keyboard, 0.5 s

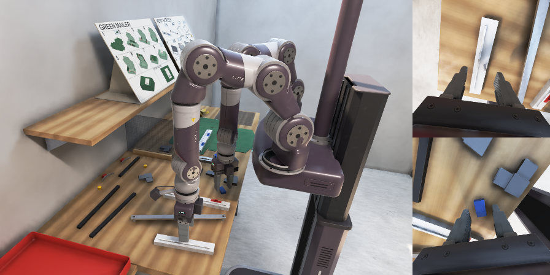R 94 651 901, 0 100 0, 93 0 38, 43. L -34 614 623, 1 100 0, 17 0 99, 54. Base. Camera 681, 2 44 90, 100 -4 0

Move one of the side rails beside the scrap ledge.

R> a1 f13
